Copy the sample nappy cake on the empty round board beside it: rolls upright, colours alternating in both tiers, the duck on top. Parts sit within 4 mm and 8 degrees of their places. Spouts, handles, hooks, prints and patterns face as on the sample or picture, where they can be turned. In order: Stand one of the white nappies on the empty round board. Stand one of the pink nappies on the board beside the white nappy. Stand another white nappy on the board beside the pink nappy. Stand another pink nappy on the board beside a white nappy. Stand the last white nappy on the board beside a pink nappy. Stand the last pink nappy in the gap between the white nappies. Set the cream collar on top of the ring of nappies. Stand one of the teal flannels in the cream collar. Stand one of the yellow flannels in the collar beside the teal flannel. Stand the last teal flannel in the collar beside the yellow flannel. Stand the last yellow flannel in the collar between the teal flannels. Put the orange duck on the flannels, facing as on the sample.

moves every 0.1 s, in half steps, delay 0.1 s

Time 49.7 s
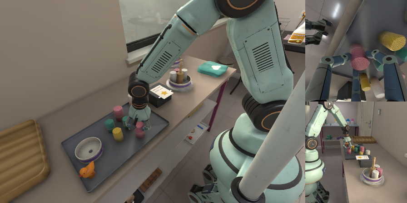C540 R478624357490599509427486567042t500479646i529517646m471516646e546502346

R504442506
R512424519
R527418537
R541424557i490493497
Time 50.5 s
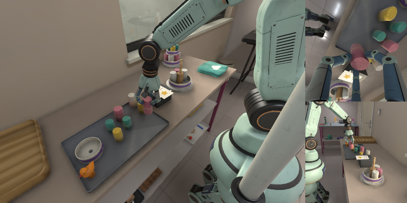C540 R494599379489599509427486567040t500480646i527517646m472516646e569493348

R563492591
R563496591500498500500i491493497m509494497
R564498589
R563498591
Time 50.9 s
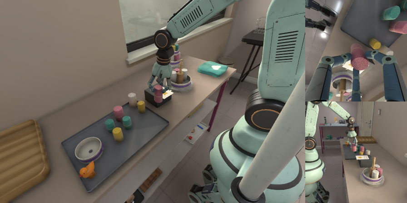C540 R508598398489599508426486566039t500480646i527516646m473516645e574492350

R563498591
R561498590
R563498591t500509496i492493497m508494497
R564498589
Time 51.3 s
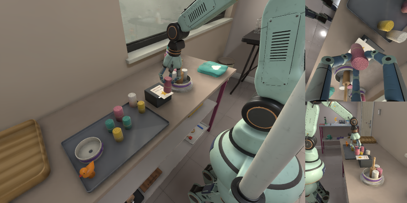C540 R521597418489599508426486566039t500480646i528516646m473515645e575493355

R564498589
R563498591501500498500
R563498591
R563498591
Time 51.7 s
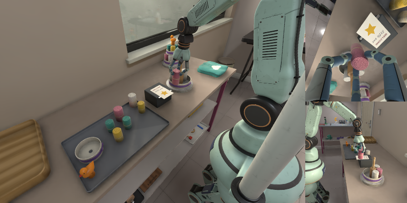C540 R535596438489599508426486566039t500480646i528516646m473515645e575495364

R564500589m508493497
R564500589
R562498588
R558498582503498499500
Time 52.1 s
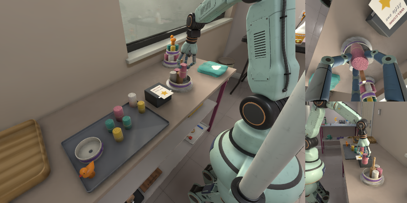C540 R549596457489599508426487566039t500480646i528516646m472515645e576500376

R551500571
R538500554
R524498534
R513498517
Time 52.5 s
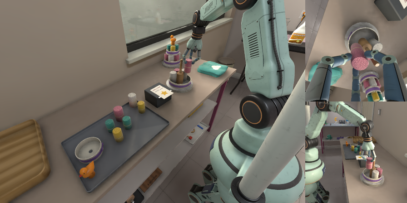C540 R558596470490599509425486565039t500480646i528516646m472515645e578504385

R506500508
hold
hold
hold
hold
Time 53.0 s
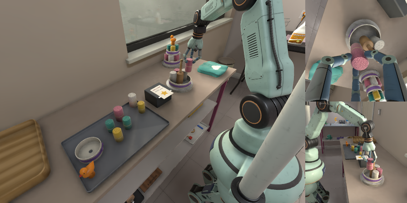C540 R559596471490599509425486565039t500480646i528516646m472515645e578505385

R498504499
R498510499498500499500
R498514499
R497516501499500497500
R500516500
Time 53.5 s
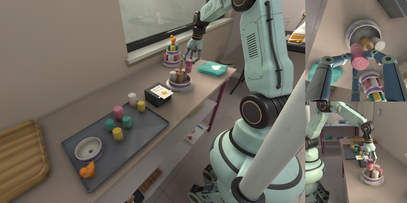C540 R558598471490599508425487565039t500480646i528516646m472515645e578506387

R500518500
R500522500
R500528500
R501536498
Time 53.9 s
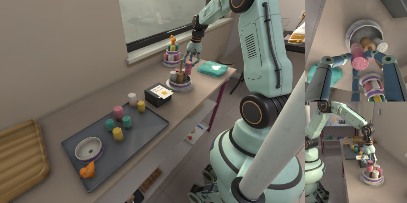C540 R558603471491599508425488565039t500480646i528516646m472515645e577507388

R500542500
R500544500
R500542500i493493497m508493497
R501540498
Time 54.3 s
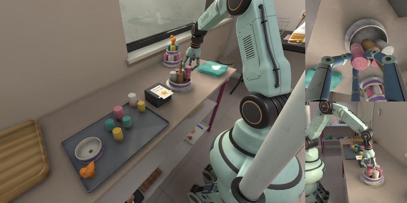C540 R558612471491599508425488565039t500480646i528516646m472515645e577509392

R501536498
R500530500
R500526500
R500518500
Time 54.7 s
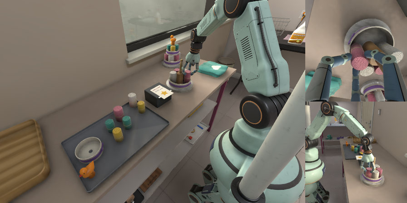C540 R558619471491599508425488565039t500480646i528515646m472514645e576512395

R500510500
R500504500
hold
hold
Rt500505498i496496499m504497499
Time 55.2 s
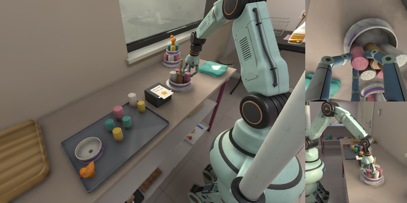C540 R558621471491599508425488565040t500480646i528515646m472515646e576512395

R500500500t500499500i499500500m501500500
R500498500t500498500i502501500m498501500
R500498500t500496500i504502500m496502500
R500496500t500484500i509505500m491506500
R500492500t500481500i510507500m490507500
R500482500t500486500i505504500m495504500
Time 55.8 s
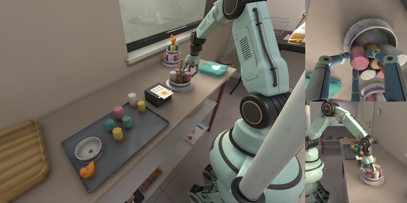C540 R558621471491599508425488565057t500468646i535519646m466519646e576512395

R500470500i500501500m500501500
R498450499m502499501
R496430499
R487412493
